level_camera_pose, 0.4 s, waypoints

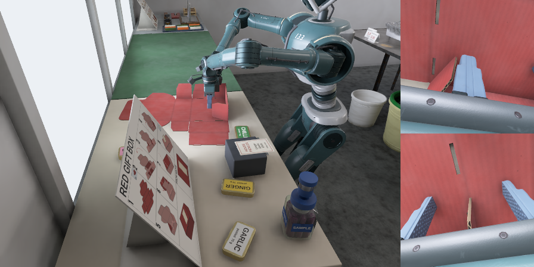R 37 661 1371, -19 98 0, 3 0 100, 96. L 31 624 1187, -1 100 -1, 4 1 100, 0. Base. Camera 678, -1 55 84, 100 2 0
R509665593481598500503500600096 L508656547499600499504501600000 B500500500

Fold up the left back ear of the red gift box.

R510670593480598500503500600096 L488656532487599499503501600000 B500499500
